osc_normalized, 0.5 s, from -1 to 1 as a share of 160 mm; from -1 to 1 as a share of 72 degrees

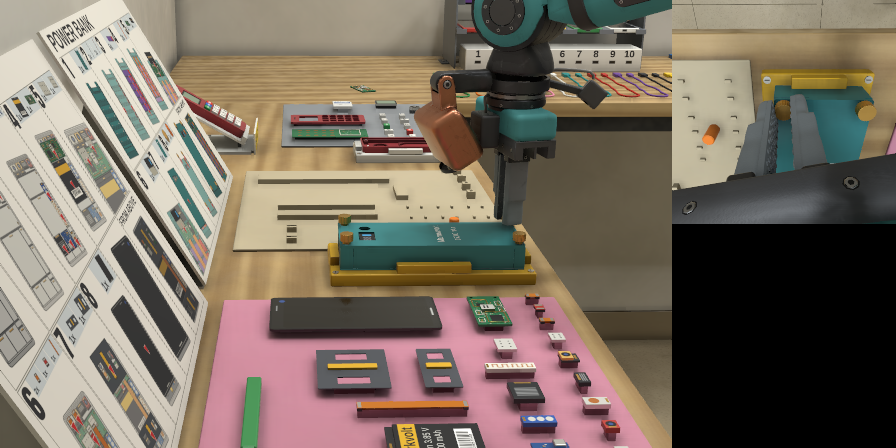R 618 -254 878, 0 0 -100, -44 90 0, 12. Camera 606 818 1208, 18 -93 -31, -98 -19 1

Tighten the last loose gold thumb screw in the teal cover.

[0.001, -0.001, 0.000, 0.005, 0.001, -0.807, 1.00]
